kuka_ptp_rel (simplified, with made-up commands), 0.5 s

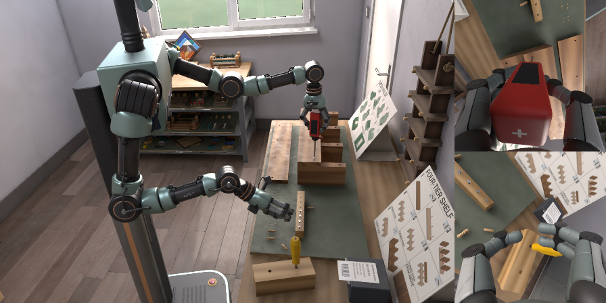R joints -22 6 123 -7 -53 56, 462 -289 1001, 74 -13 -67, 39 -72 58, 22, tips 0 -20 129, 12 19 131, -12 19 131. L joints 58 -11 43 -4 -99 -27, 672 123 1094, 4 -4 -100, -82 57 -5, 35, tips 0 24 144, 12 -28 146, -12 -28 147. Torso joints 887. Base. Camera 285 -1157 1784, 1 86 -51, 99 -7 -10

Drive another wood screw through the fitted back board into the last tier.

R: PTP_REL {A1 0.02, A2 0.00, A3 0.03, A4 0.01, A5 -0.05, A6 -0.01}
R: GRIP(21.9)
L: PTP_REL {A1 -0.24, A2 0.02, A3 -0.06, A4 -0.02, A5 0.29, A6 -0.03}
L: GRIP(20.1)
